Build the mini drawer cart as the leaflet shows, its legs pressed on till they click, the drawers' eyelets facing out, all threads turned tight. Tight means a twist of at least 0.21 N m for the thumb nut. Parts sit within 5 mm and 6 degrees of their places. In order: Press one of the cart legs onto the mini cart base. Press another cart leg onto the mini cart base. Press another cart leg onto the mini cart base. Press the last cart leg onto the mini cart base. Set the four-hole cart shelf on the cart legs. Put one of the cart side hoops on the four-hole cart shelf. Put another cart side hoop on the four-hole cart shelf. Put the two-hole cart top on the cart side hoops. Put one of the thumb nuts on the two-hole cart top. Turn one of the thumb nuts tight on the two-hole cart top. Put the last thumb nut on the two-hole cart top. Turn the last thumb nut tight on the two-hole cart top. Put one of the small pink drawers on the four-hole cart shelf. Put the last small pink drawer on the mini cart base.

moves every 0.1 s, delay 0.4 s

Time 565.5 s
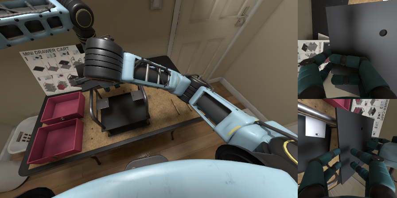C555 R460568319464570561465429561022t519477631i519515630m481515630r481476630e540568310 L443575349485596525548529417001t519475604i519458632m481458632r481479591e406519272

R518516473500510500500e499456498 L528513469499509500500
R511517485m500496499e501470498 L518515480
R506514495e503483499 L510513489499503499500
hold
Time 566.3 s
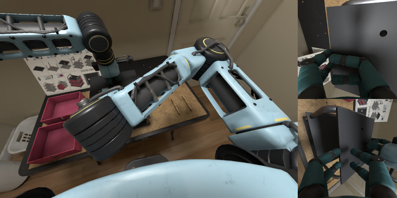C555 R471574298478570568479429567021t519477631i519514629m481513629r481477630e540541312 L461580331490596527529529409001t519475604i519459632m481458632r481479591e406517271

R501507503501501500500t500504499m500501500r500508499e503495500 L503506496
R502515503i500501500r500507499e505490500 L504514496
R502522503m500502500r500506499e503487498 L504521496500501500500
R501525503m500502501e503485498 L503525496
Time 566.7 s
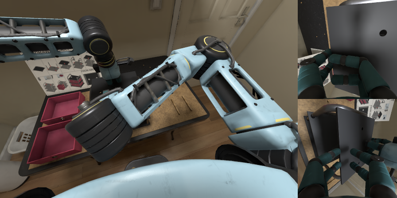C555 R471575298479571567479430568020t519477631i519514629m481513629r481477630e540540312 L462581331491596527529528409001t519475604i519459632m481458632r481479591e405518271

R500525502t500505499i500499500m500499500r500509498e500486497 L502525496
R500523502e500485497 L502523496
R501516502e500488497 L502516496
R501509503
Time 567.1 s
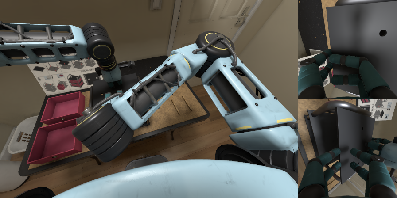C555 R472581298479571567479429568022t519477630i519515629m481515629r481476630e540537311 L462587331491596527529528408001t519475604i519459632m481458632r481479591e406520272

hold
hold
hold
Ri500501500m500501500r500507499
